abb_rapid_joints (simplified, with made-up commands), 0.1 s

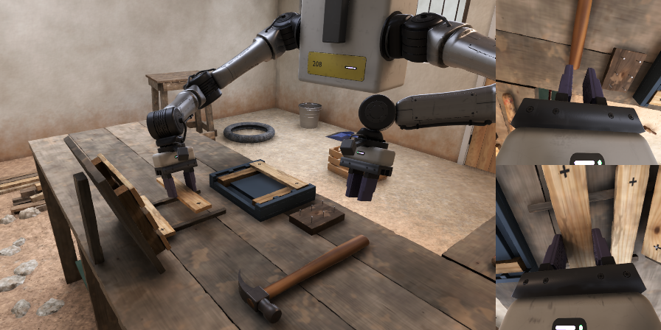R joints 60 18 -66 66 -108 75 -44, 629 -66 69, 4 34 -94, 100 -10 0, 44. L joints 69 69 -90 130 -129 75 61, 423 315 129, 33 8 -94, -10 -99 -11, 20. Torso joints 384. Base. Camera 1063 655 493, -62 -67 -40, -73 68 -1
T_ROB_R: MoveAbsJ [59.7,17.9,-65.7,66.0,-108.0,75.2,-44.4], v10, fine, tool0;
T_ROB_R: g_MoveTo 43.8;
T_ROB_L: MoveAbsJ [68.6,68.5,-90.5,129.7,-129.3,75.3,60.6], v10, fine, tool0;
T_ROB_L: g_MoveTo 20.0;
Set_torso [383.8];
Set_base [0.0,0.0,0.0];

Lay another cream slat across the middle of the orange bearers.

T_ROB_R: MoveAbsJ [58.1,20.5,-64.5,76.3,-109.1,79.1,-37.2], v500, fine, tool0;
T_ROB_R: g_MoveTo 33.8;
T_ROB_L: MoveAbsJ [68.5,68.6,-90.5,129.8,-129.4,75.3,60.7], v10, fine, tool0;
Set_base [0.2,0.0,0.0];
